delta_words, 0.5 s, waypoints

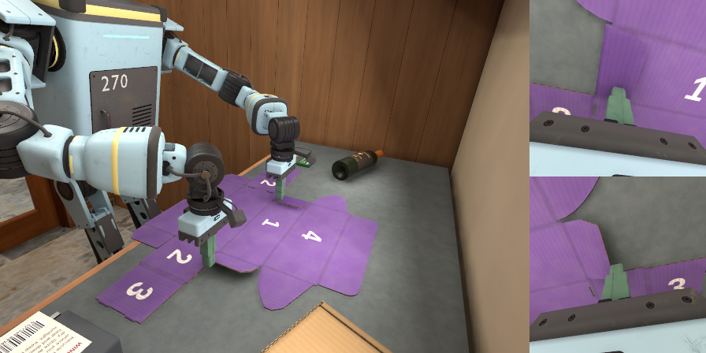R -102 414 500, 0 100 -2, -46 -1 -89, 0. L 61 429 824, 0 100 0, -45 0 -89, 0. Base. Camera 450, 1 41 91, 100 -3 0

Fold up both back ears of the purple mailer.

R right 22 up 25 away 43 tipaway 1 open 1 L left 1 down 4 near 1 tipaway 0 open 1 B500500500
